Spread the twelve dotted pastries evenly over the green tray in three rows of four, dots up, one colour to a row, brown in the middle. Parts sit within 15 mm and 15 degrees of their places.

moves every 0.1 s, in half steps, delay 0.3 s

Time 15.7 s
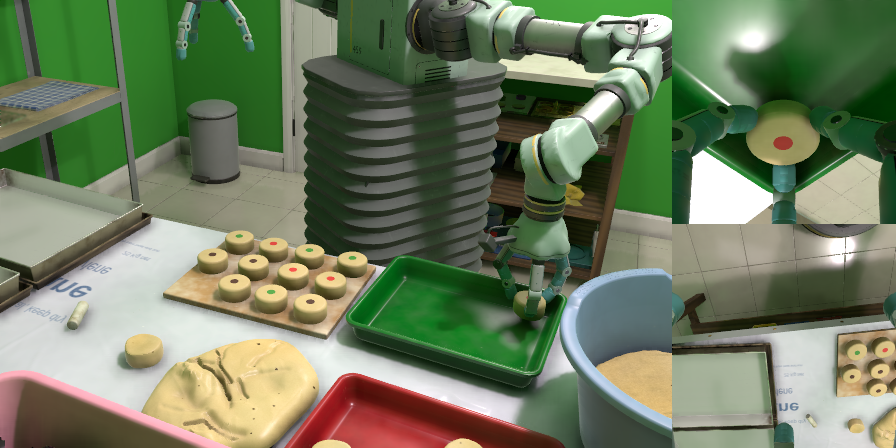C526 R435575607500600500551500414142t500418647i571541647m429541647e419531674 L576649490501600500425500566042t500529646i526485646m475485646e621559536

Lt500497499i496502499m504502499
Lt500499500i499501500m502501500
L501494501t500501500i501500500m499500500
L501474501t500502500i502499500m498499500
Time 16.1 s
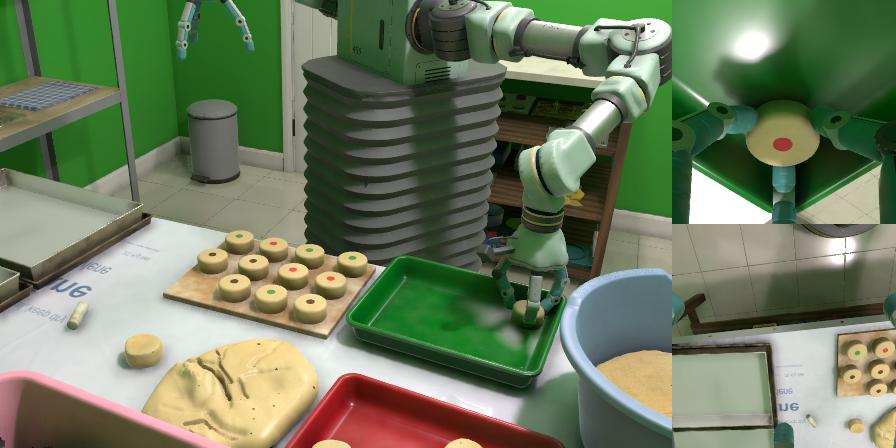C526 R435575608500600500551500414142t500418647i571541647m429541647e419532674 L576651490500600500425501566042t500529646i526485645m474485646e620560535

L497452506t500503500i503498500m498499500
L476434516i502499500
L448432527500498500500t500503500m499499500
L415448540m498499500
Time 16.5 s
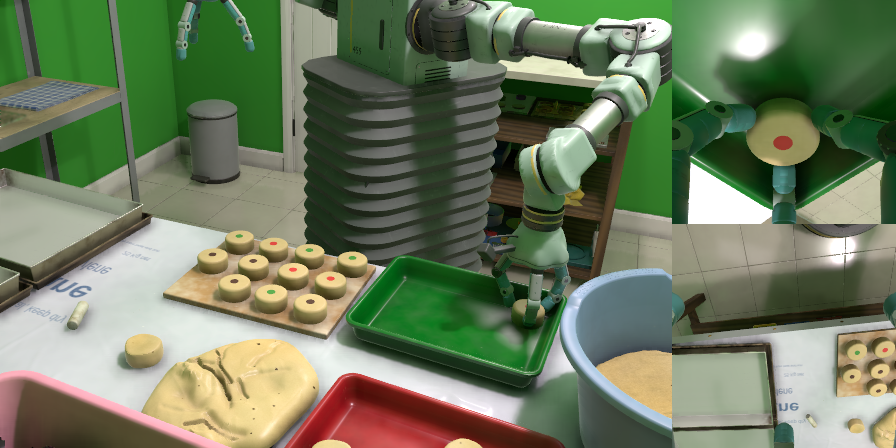C526 R435575607500600500551500414142t500418647i571541647m429541647e419531674 L576648490501600500425501566047t500531646i528484646m472484646e621559536

L394470547t500505501i504498501m496497501
L382488555501498501500i504497501m496498501
L379496555t500504500m497498500
L380496556500496500500
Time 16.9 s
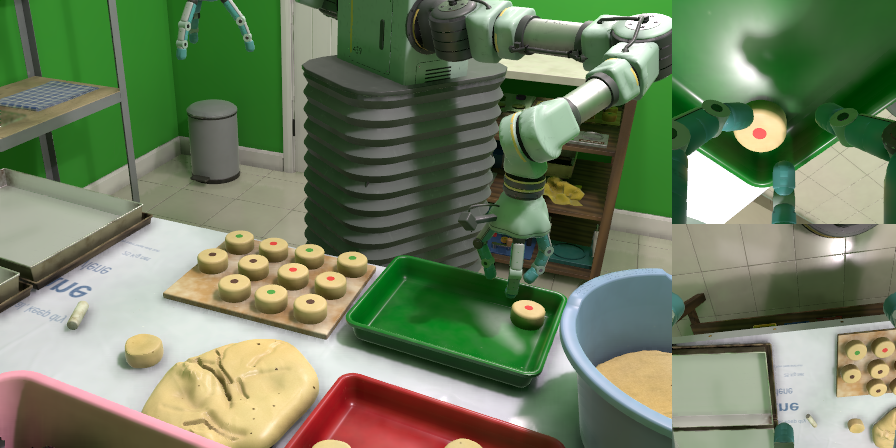C526 R435575608500600500551500414142t500418647i571541647m429541647e419531674 L566639495500600499424501565051t500534646i529484646m471483646e620557535

L380496556
L380496556500498500500
L380498556
L380498556501498501500e398534450
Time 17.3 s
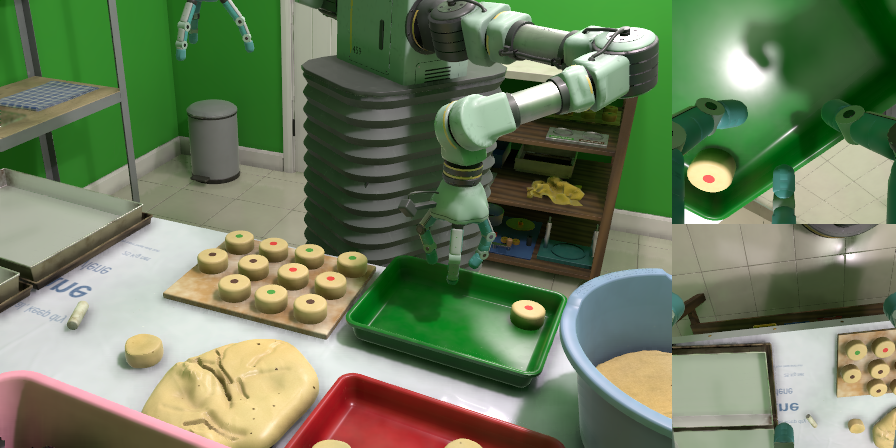C526 R435575607500600500551500414142t500418647i571541647m429541647e419531674 L542639505501600500423501564060t500539646i533481647m467481646e607562525

L380498556499496501500e385528454
L380496556
L380496556
L380496556500498500500
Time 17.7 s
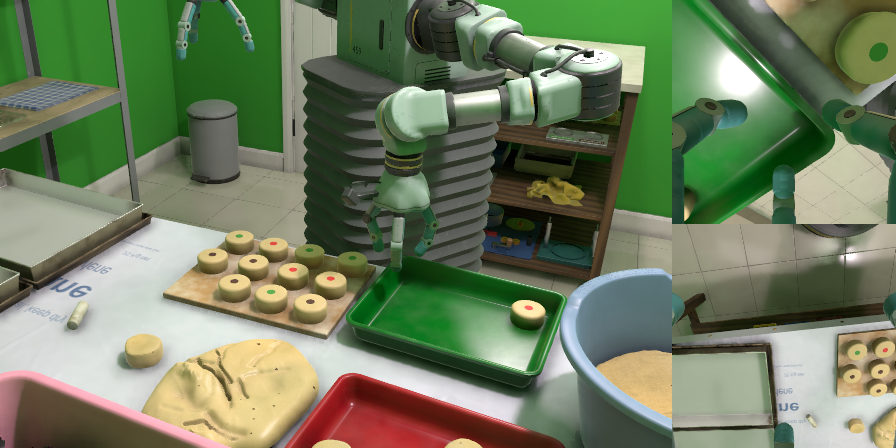C526 R435575607500600500551500414142t500418647i571541647m429541647e419531674 L520639515500600500422500563060t500539646i533481647m467481646e589568516

L380498556
L380498556
L380496556500498503500
L382496557
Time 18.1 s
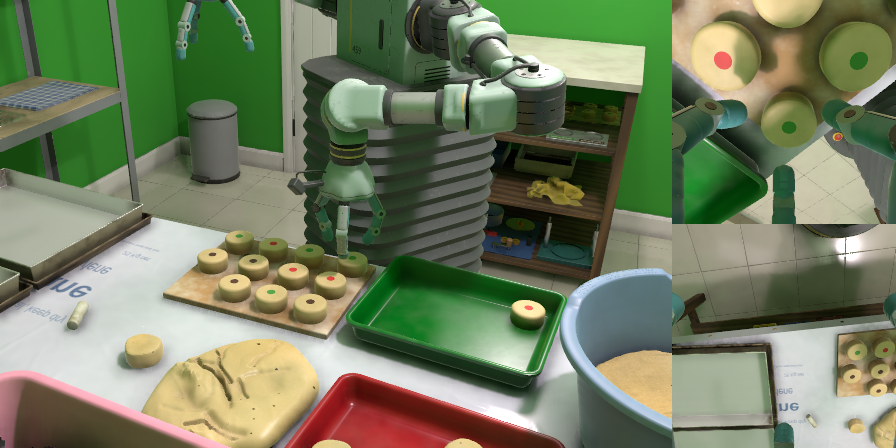C526 R435575607500600500551500414142t500418647i571541647m429541647e419531674 L498639525501600500421501562060t500539646i533481647m467481646e566572511

L382496557500496500500
L383498556
L384500555
L397508547499498501500
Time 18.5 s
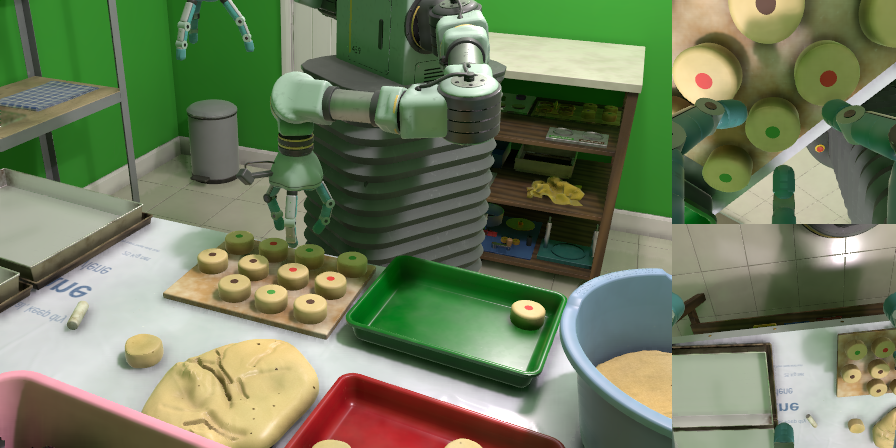C526 R435575607500600500551500414142t500418647i571541647m429541647e419531674 L477639534500600500421500561060t500539646i533481647m467481646e543575512

L420514539
L454512524
L480504511
hold
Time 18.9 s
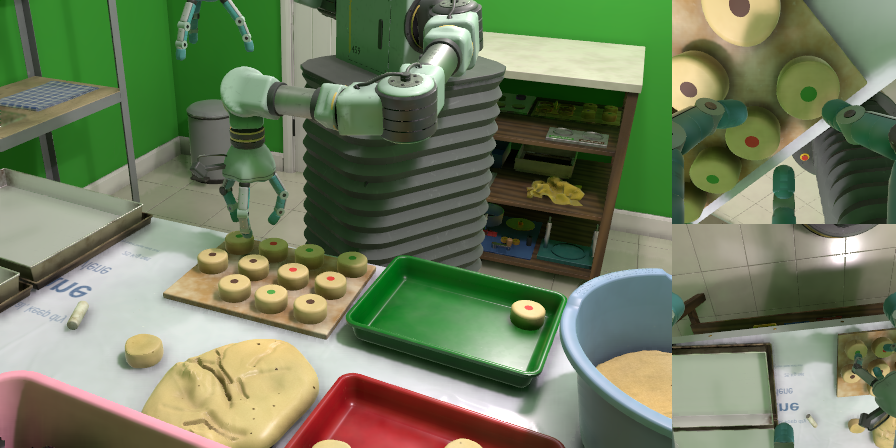C526 R435575607500600500551500414142t500418647i571541647m429541647e419531674 L459640542501600500420501560060t500539646i533481647m467481646e526577516

hold
hold
hold
hold
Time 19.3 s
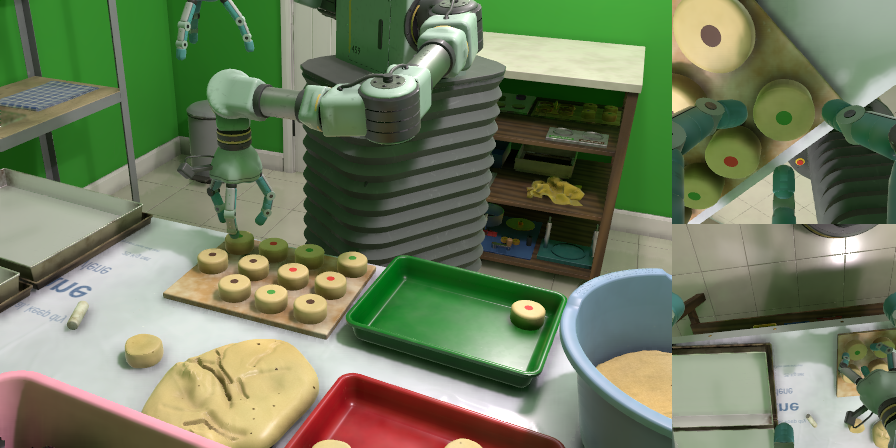C526 R435575607500600500551500414142t500418647i571541647m429541647e419531674 L455641544501600500419501559060t500539646i533481647m467481646e520578519

L501516501
L501534501
L501544501
L500538503t500496500i496502500m503502500
L500524503t500488500i490506500m510506500
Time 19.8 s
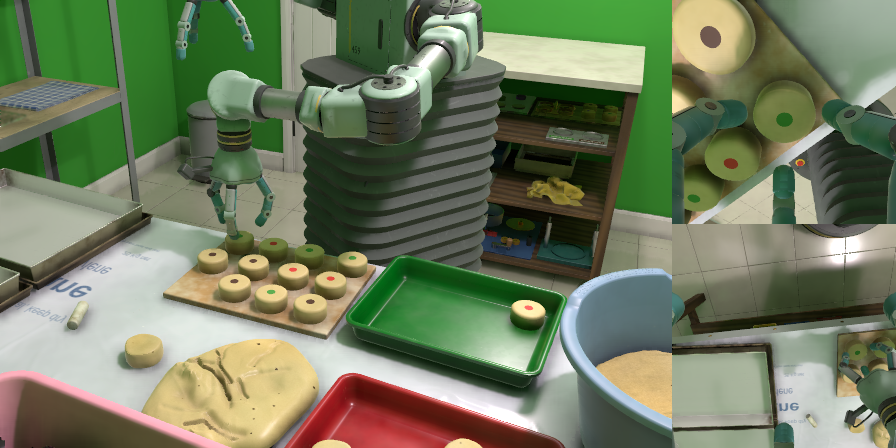C526 R435575607500600500551500414142t500418647i571541647m429541647e419531674 L455644544500600500420501559060t500539646i533481647m467481646e520580519

hold
Lt500498499i496502499m504502499
Lt500497498i493504497m506503498
L501500501t500495498i492505496m507504497
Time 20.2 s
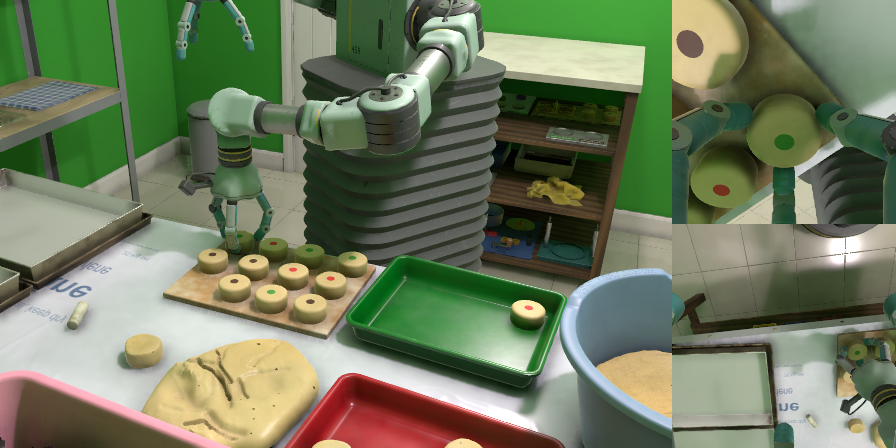C526 R435575607500600500551500414142t500418647i571541647m429541647e419531674 L455649544500600500420501559048t500532647i527484647m472484647e520583520

L501496501501500501500
L501476501i494504498m506503498
L506456500500498500500
L521438487500494500500
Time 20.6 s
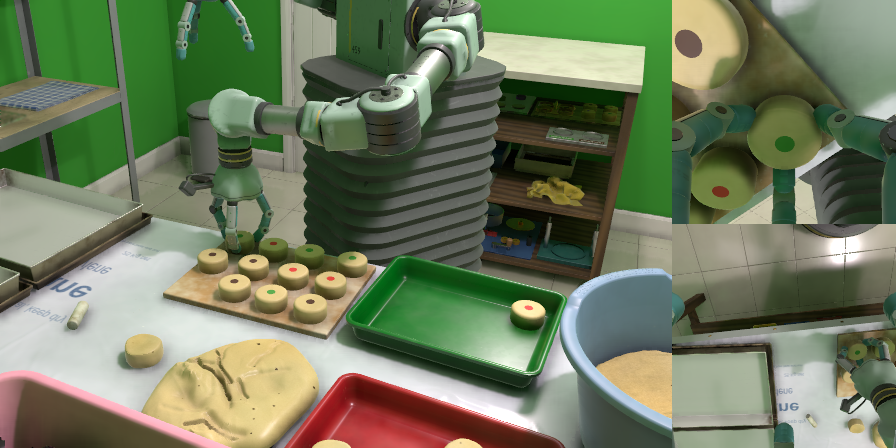C526 R435575607500600500551500414142t500418647i571541647m429541647e419531674 L455650544500600500420500559046t500531646i526485646m473485646e520583520

L545440469500492500500
L573454446500490500500
L593472431500488500500
L605486421500488500500
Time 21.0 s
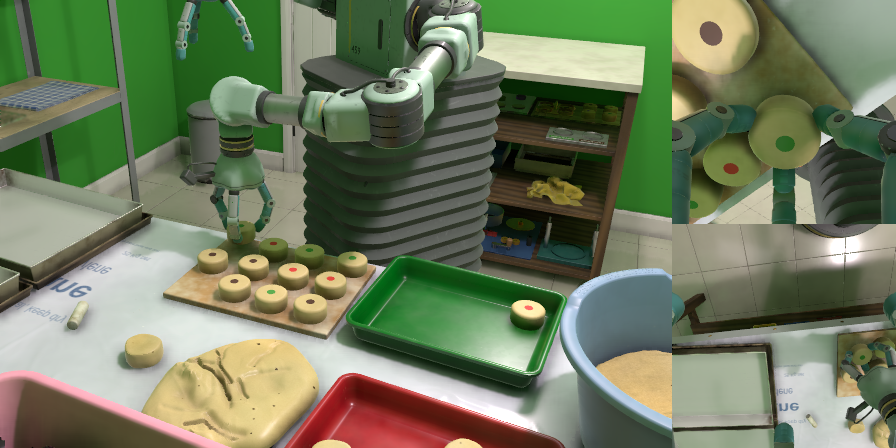C526 R435575607500600500551500414142t500418647i571541647m429541647e419531674 L457643543500600500418500558045t500531646i526485646m474485646e521580519

L607494420500488500500
L608498419500488500500
L607498420499488499500
L607496420499488499500
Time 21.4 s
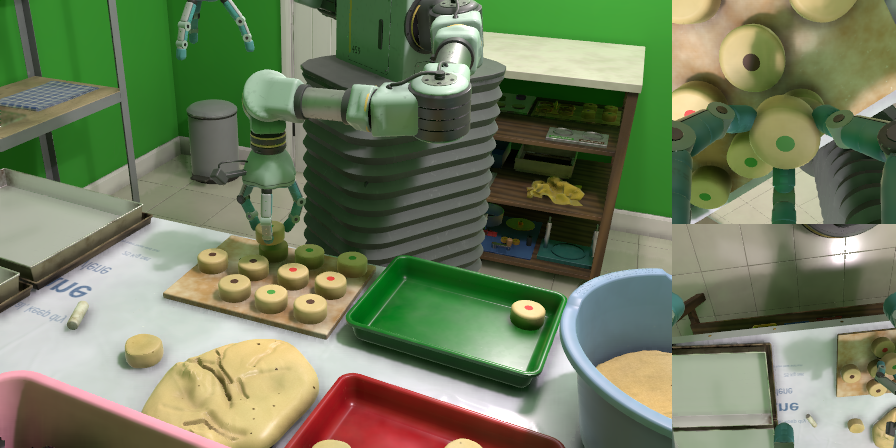C526 R435575607500600500551500414142t500418647i571541647m429541647e419531674 L475638528499600500414500551045t500531646i526485646m474485646e544574512

L608496421500490497500
L608496421501488499500
L607496420500488500500
L607496420500488500500
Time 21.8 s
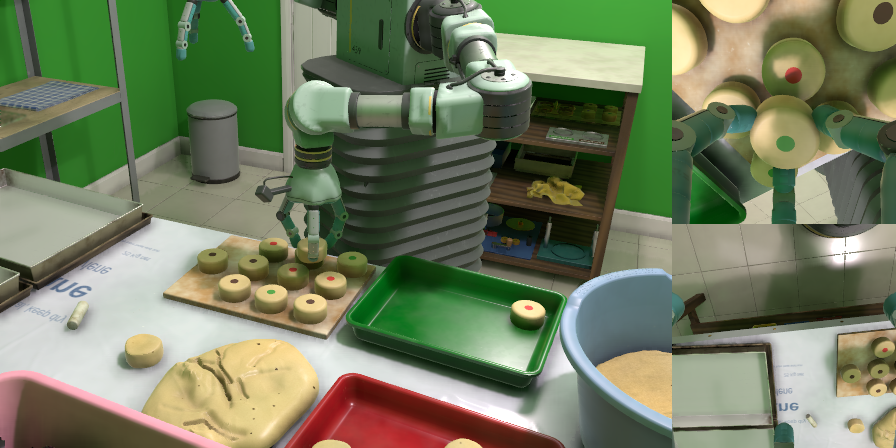C526 R435575607500600500551500414142t500418647i571541647m429541647e419531674 L492638515500600500411500545044t500530646i526485646m474485646e560573510

L607496420499490499500
L608496421499488499500
L608496421499488499500
L608496421500488500500m505504498
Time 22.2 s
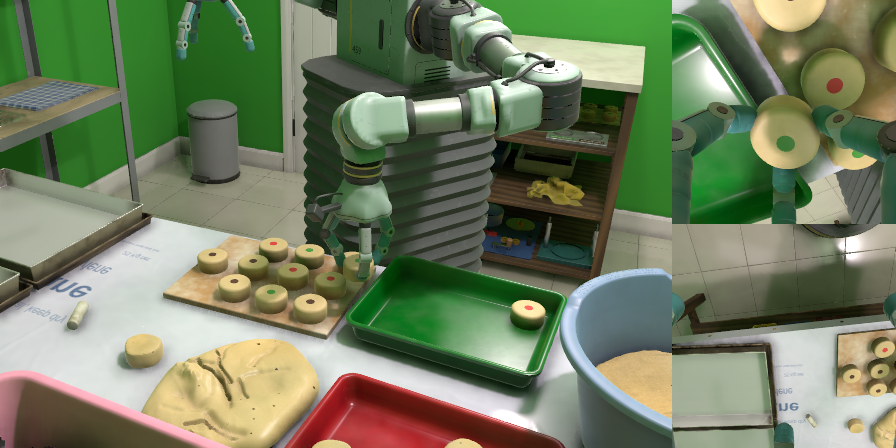C526 R435575607500600500551500414142t500418647i571541647m429541647e419531674 L511638500500600500408500539044t500530646i526485646m474485646e578570512

L607496420499488501500
L607496420499488501500
L607496420497488500500
L607496420499490499500
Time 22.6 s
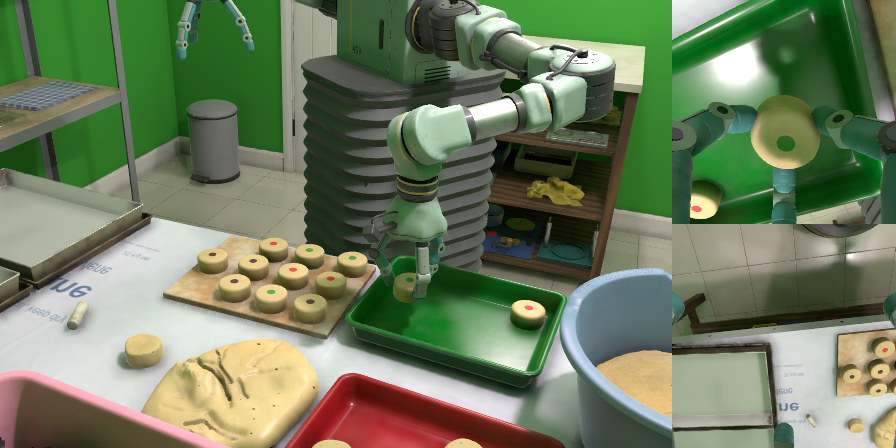C526 R435575607500600500551500414142t500418647i571541647m429541647e419531674 L533638484500600501405500531044t500530646i526485646m474486646e594567517

L605498421499490499500
L593506431499488499500
L575512447499488499500
L544510470
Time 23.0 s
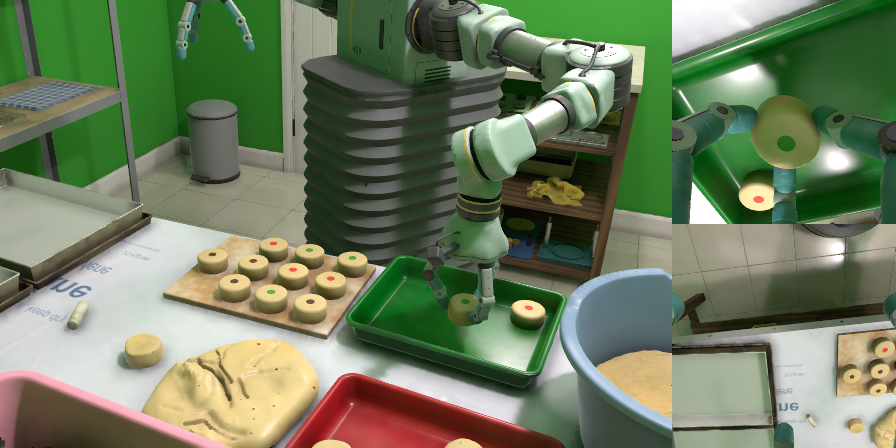C526 R435575607500600500551500414142t500418647i571541647m429541647e419531674 L552638469500600500403500525044t500530646i526485646m474486646e599565520

hold
hold
hold
hold
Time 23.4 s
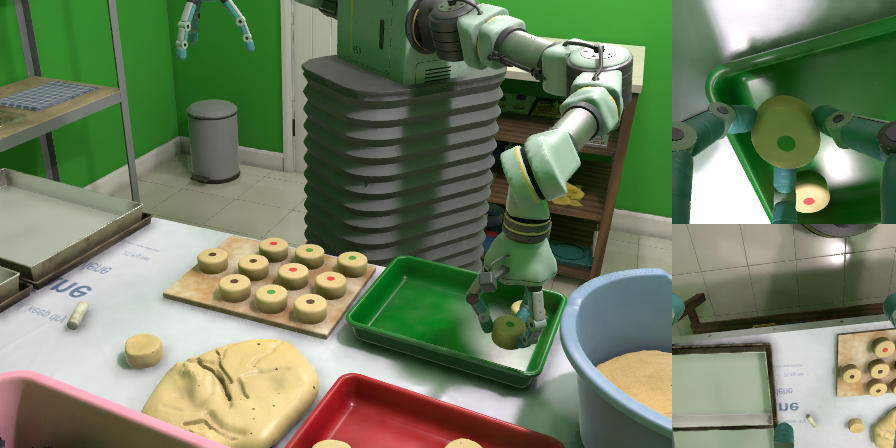C526 R435575607500600500551500414142t500418647i571541647m429541647e419531674 L562640461500600500402500520044t500530646i526485646m474486646e599565520

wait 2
L499496504
hold
Lm505502499
L500496503
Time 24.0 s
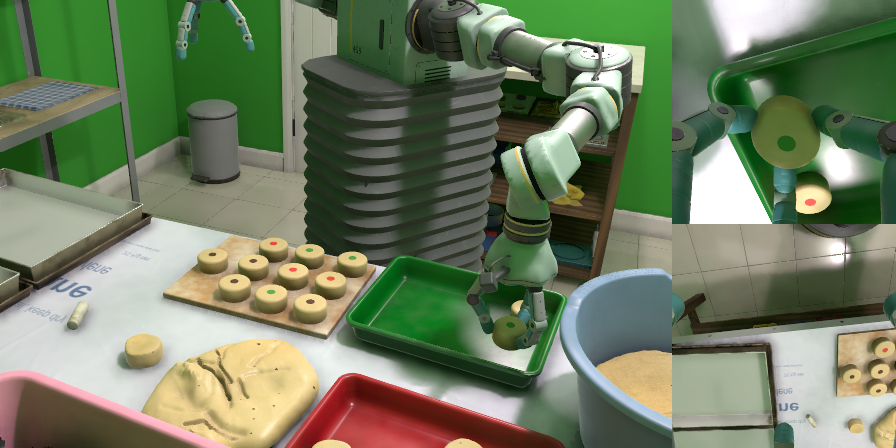C526 R435575607500600500551500414142t500418647i571541647m429541647e419531674 L561640461501600500402501520044t500530646i525486646m474486646e599565520

L501496501501500501500
hold
L501510501
L503534503
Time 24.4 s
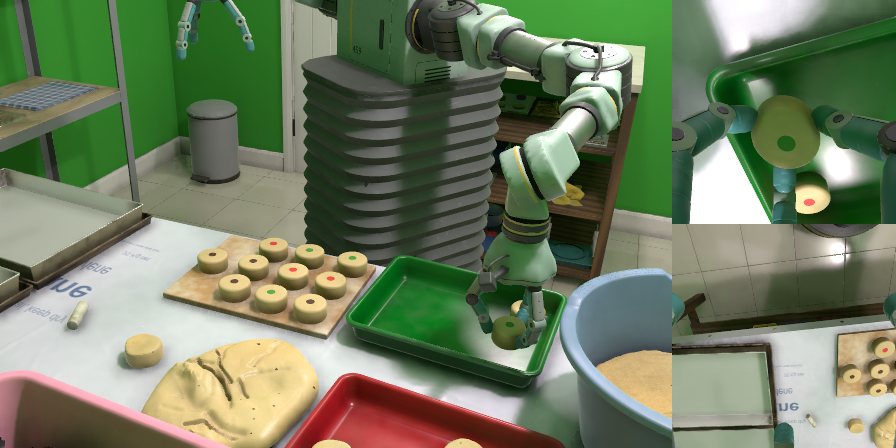C526 R435575607500600500551500414142t500418647i571541647m429541647e419531674 L561640461501600500402501520044t500530646i525486646m474486646e599566520

L503552503
L503554503
L501542504
L500526503499500501500
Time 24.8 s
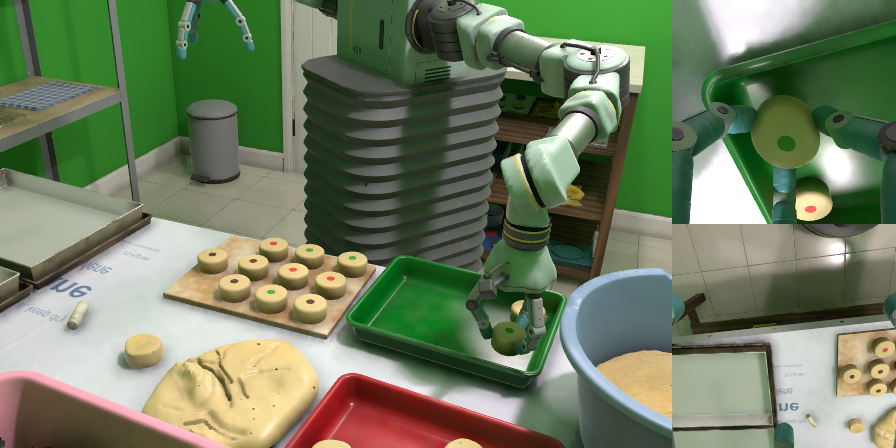C526 R435575607500600500551500414142t500418647i571541647m429541647e419531674 L562646461500600501402500520044t500530646i525486646m474486646e597567519

L501512504
hold
Lt500498499i498502499m503501499
L501496501t500501500i500500501m500500501
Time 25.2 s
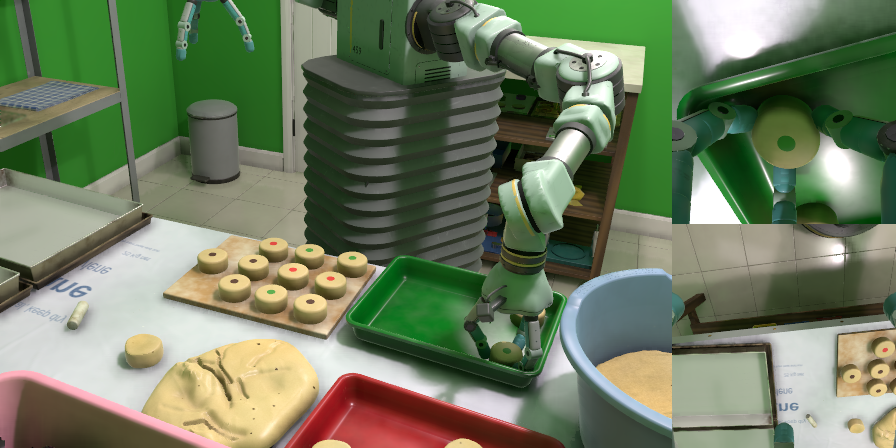C526 R435575607500600500551500414142t500418647i571541647m429541647e419531674 L561652461500600500402500520043t500530646i525486646m474486646e596568518

L501482501t500502500i501499500m498499500
L501460501t500503500i502498500m497499500
L486438509
L462428519500504500500t500501500i502499500m498499500
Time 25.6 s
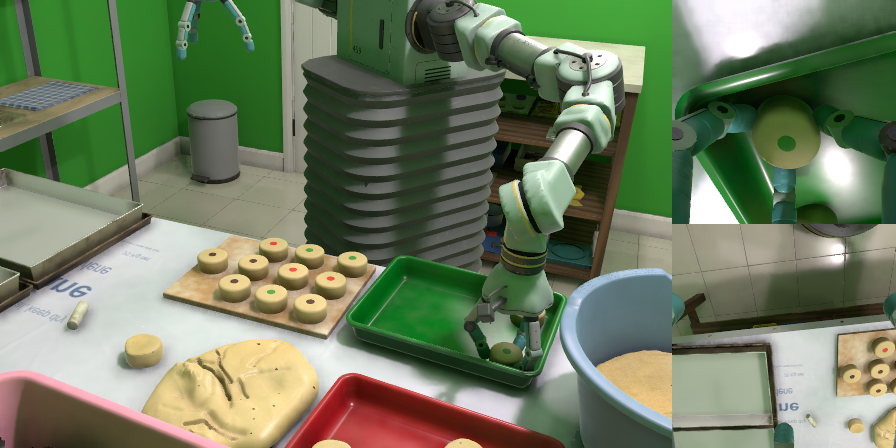C526 R435575607500600500551500414142t500418647i571541647m429541647e419531674 L562652461500600500402500520046t500532646i526485646m473485646e596568518

L428440533500508500500t500501500i502499500m499499500
L401460543500508500500m499499500
L380482550500508500500t500504500i505497500m496497500
L375492553500508500500t500504501
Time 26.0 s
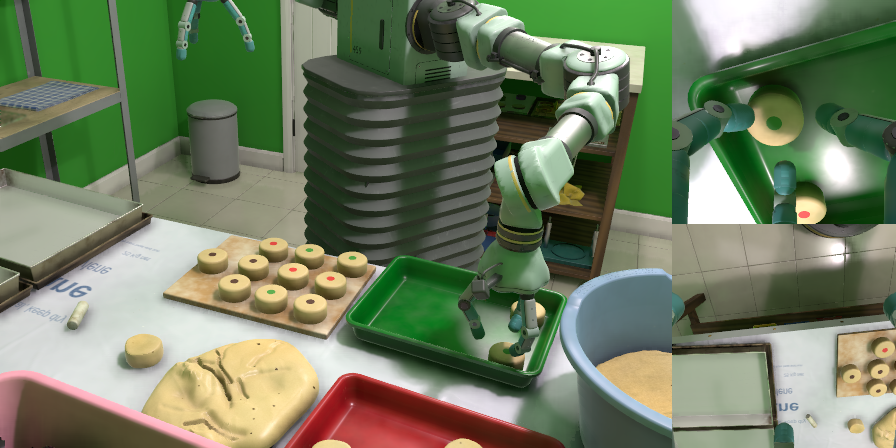C526 R435575607500600500551500414142t500418647i571541647m429541647e419531674 L558642463500600500402500521050t500534646i528484646m471484646e598566519

L372496553500508500500
L373496555500508500500e425514474
L373496555500508500500e418510475
L375494556500508500500
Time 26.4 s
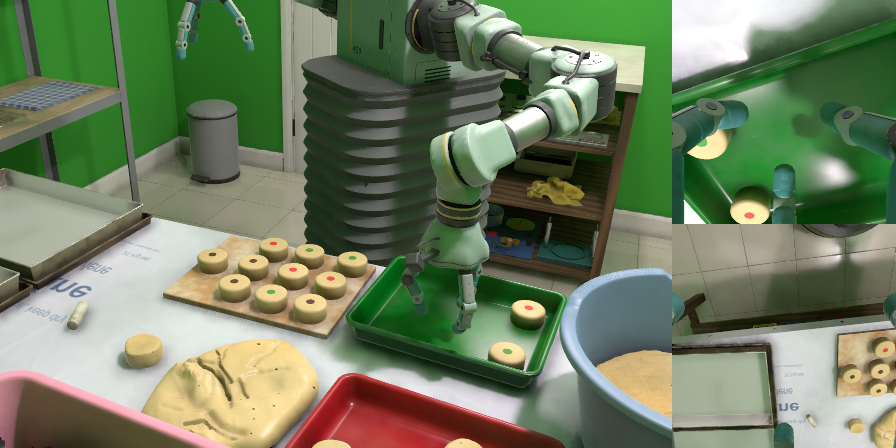C526 R435575607500600500551500414142t500418647i571541647m429541647e419531674 L534639472500600500404500527060t500538647i533481646m467481646e589568516

L375496556500508500500
L375496556500508500500
L375496553500510500500
L375496553500510500500
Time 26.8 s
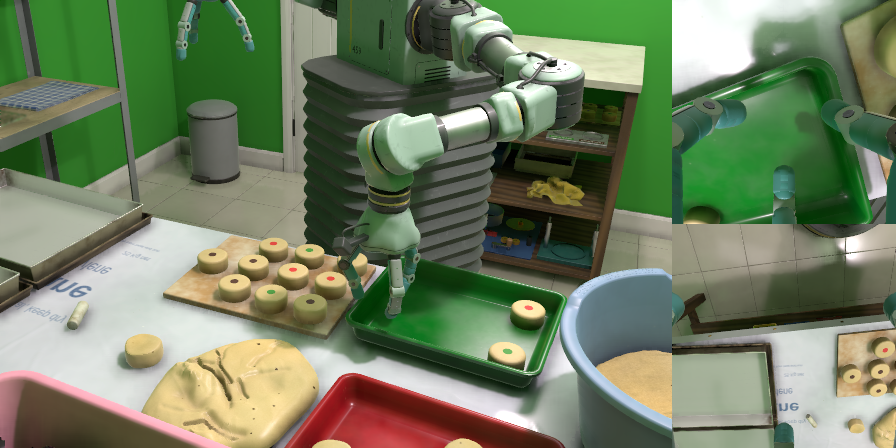C526 R435575607500600500551500414142t500418647i571541647m429541647e419531674 L514639481500600500405500531061t500538647i533481646m467481646e579570513

L375496553500508500500
L373496555499508501500
L373496555499508501500
L375498556500508503500
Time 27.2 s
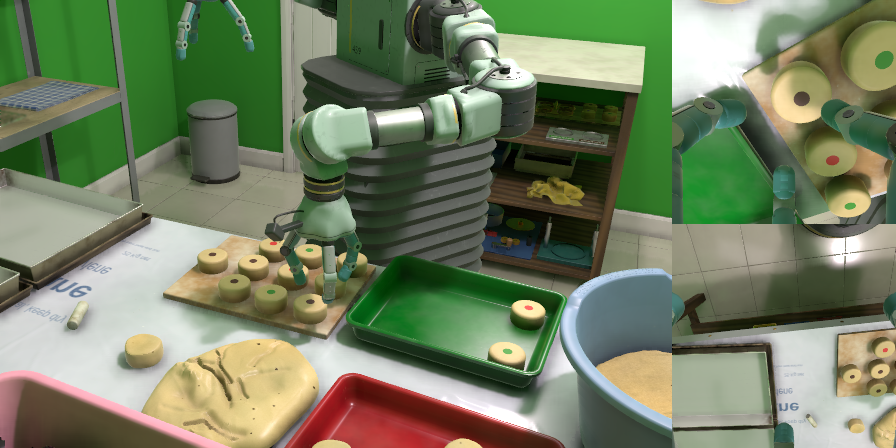C526 R435575607500600500551500414142t500418647i571541647m429541647e419531674 L489639491501600500407500537061t500538647i533481646m467481646e556572510

L386502550501508501500
L404510543500508500500
L434514530499508501500
L466508517499504501500
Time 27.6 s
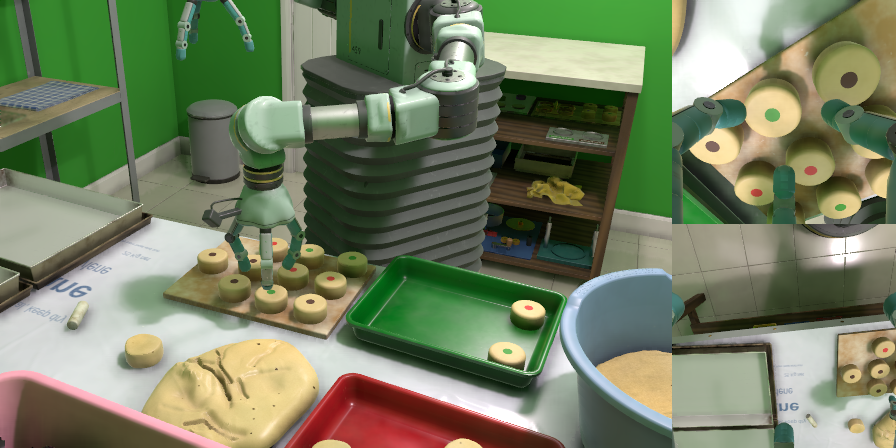C526 R435575607500600500551500414142t500418647i571541647m429541647e419531674 L466639500500600500409500541061t500538647i533481646m467481646e536574513

hold
hold
hold
hold
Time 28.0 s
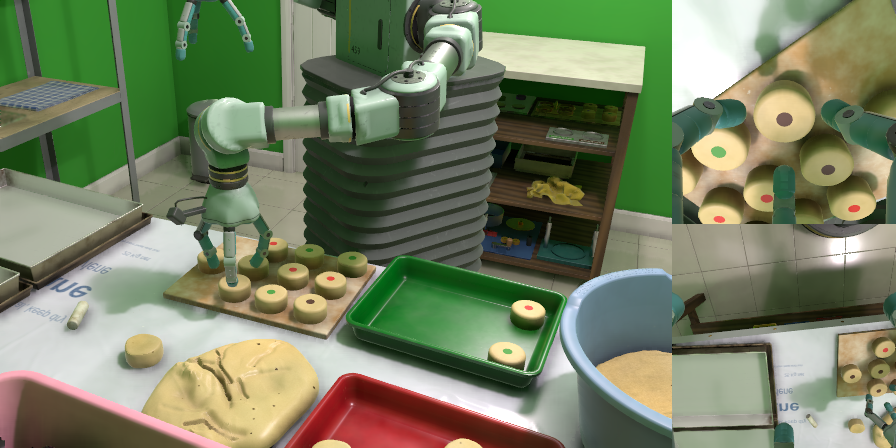C526 R435575607500600500551500414142t500418647i571541647m429541647e419531674 L457641504500600500410500544061t500538647i533481646m467481646e527575516

L500516503
L500534503
L501544504
L503538503t500495500i497502501m503501501
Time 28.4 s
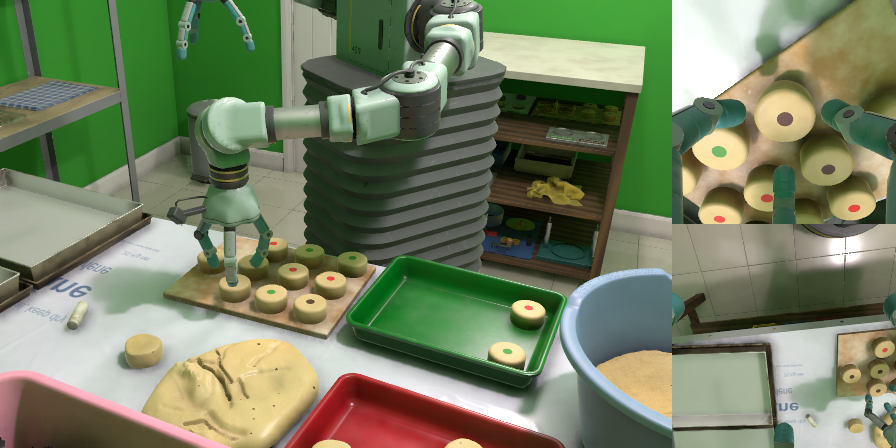C526 R435575607500600500551500414142t500418647i571541647m429541647e419531674 L457642504500600500410500544061t500538647i533481646m467481646e527575516

L501522504t500488500i490506501m510505501
L501510501i490506500m510506500
L500500503t500500499i495503500m505503500
Lt500497498i496502498m504503498
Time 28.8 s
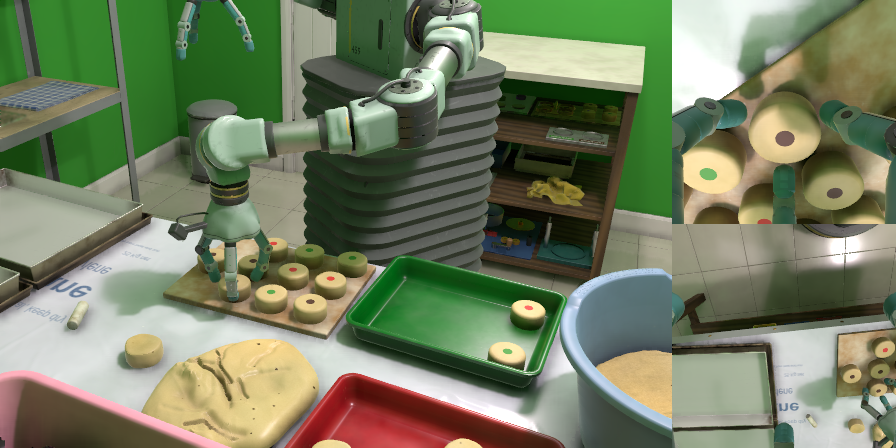C526 R435575607500600500551500414142t500418647i571541647m429541647e419531674 L458649504500600500410500544052t500533647i530483647m470482647e527580517

Lt500493498i492504497m508505497
L500494503t500491498i491505497m510505497
L501476504i491505497m509505497
L507456501
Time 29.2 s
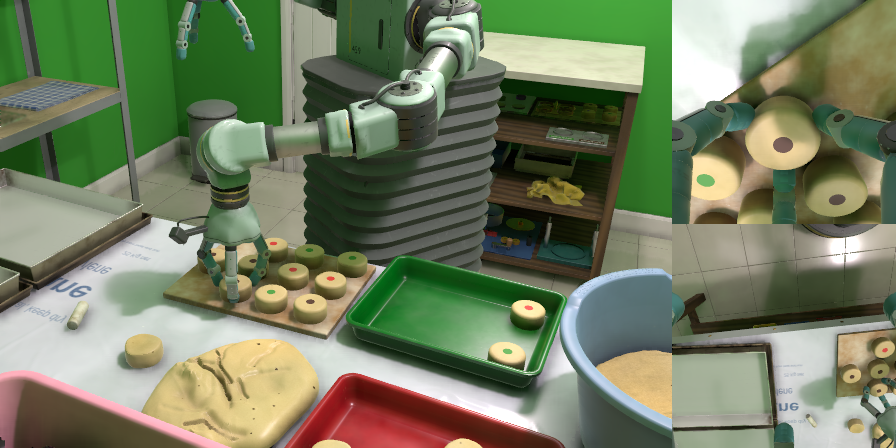C526 R435575607500600500551500414142t500418647i571541647m429541647e419531674 L457650504500600500410500544047t500531646i528484647m472484647e527580517

L527438496
L552438490m509505497
L586452481
L609472475
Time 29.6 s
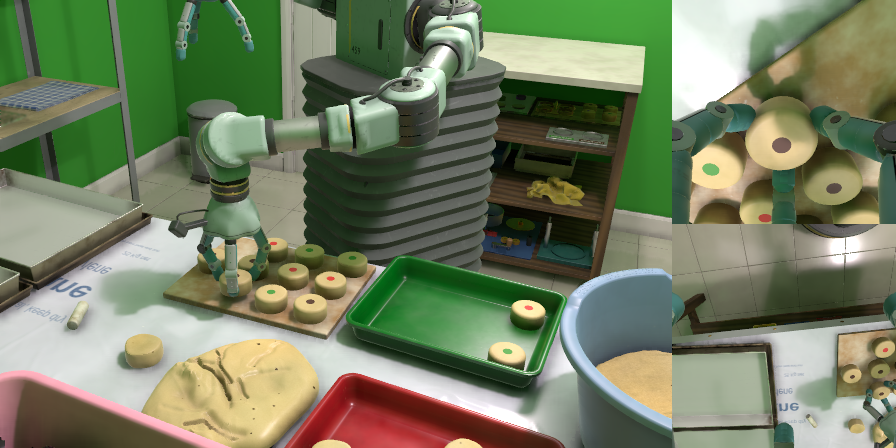C526 R435575607500600500551500414142t500418647i571541647m429541647e419531674 L458644503500600500410500544045t500529646i527485647m473484647e528577516

L623488472
L623496472500502500500
L623498472
L621496474
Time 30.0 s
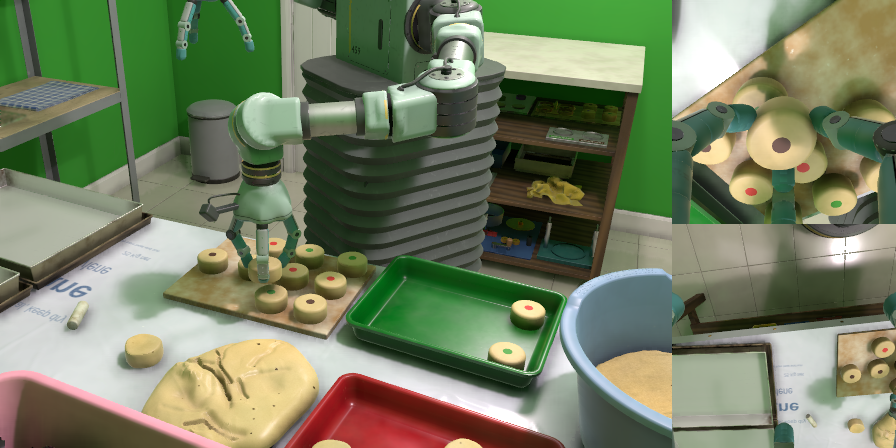C526 R435575607500600500551500414142t500418647i571541647m429541647e419531674 L473638500499600500410500544044t500528646i526485646m474484647e540573512

L623496472
L623496472
L623496472
L623496472501502499500
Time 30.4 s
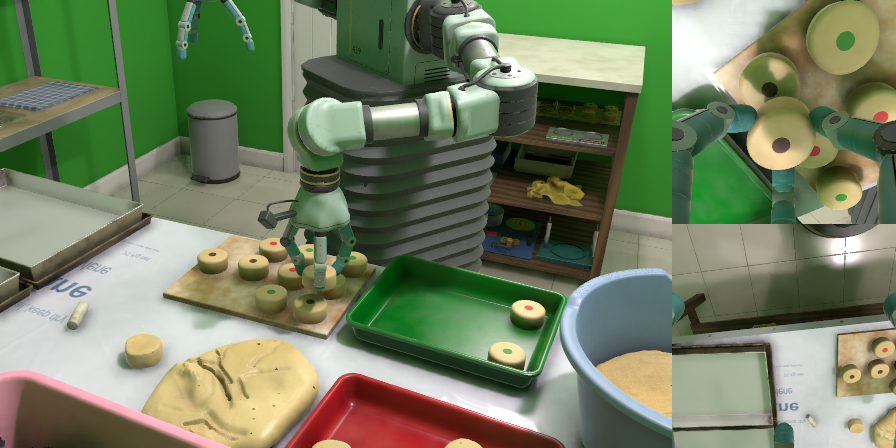C526 R435575607500600500551500414142t500418647i571541647m429541647e419531674 L498638494499600500411499545043t500528646i526485646m474484647e567571511

L623496472
L623498472
L621496471
L623496472
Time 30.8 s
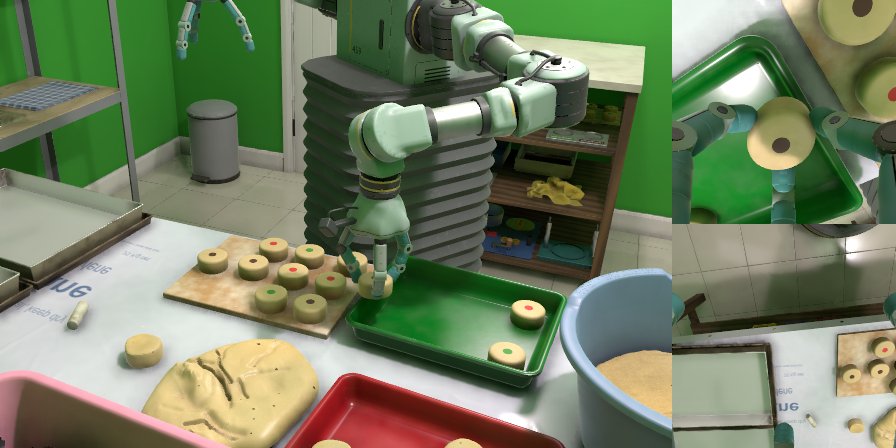C526 R435575607500600500551500414142t500418647i571541647m429541647e419531674 L520638488500600500411499546043t500528646i526485646m474484646e585568514

L623496472
L623496472
L621496471499502499500m507506497
L620500472
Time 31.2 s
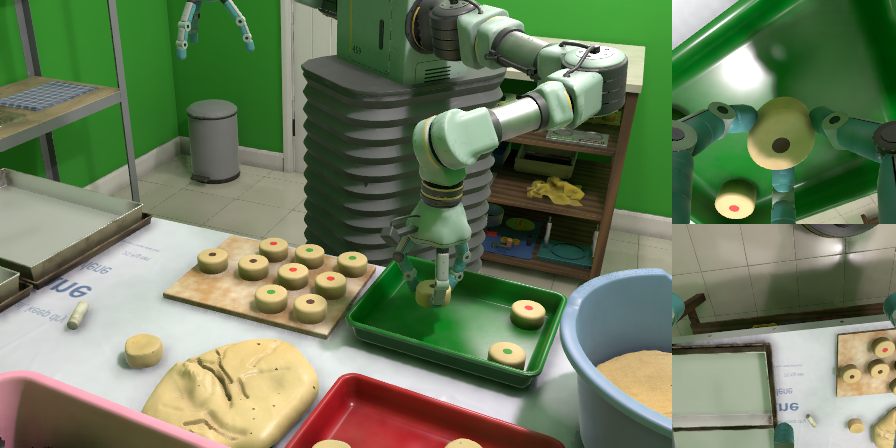C526 R435575607500600500551500414142t500418647i571541647m429541647e419531674 L542638482500600501411500546043t500528646i526485646m474484646e600565520

L607506477
L588512482
L554510488
hold
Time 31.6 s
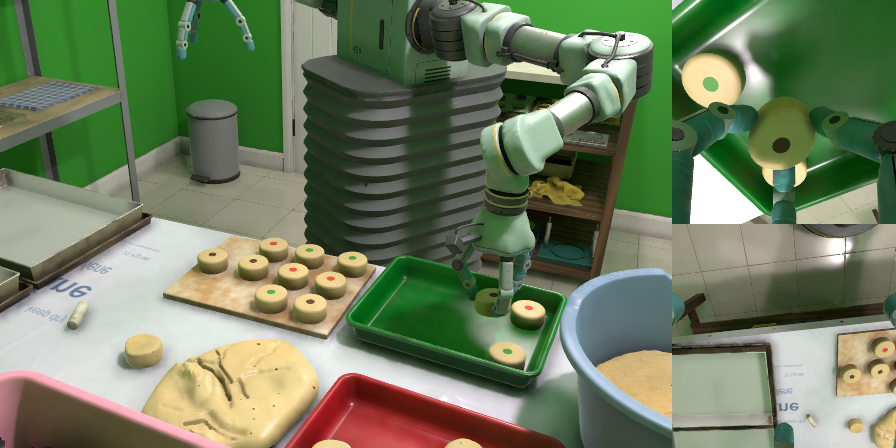C526 R435575607500600500551500414142t500418647i571541647m429541647e419531674 L563639477500600500411500546042t500528646i526485646m474485646e610561527

L504498501
hold
hold
L500520503
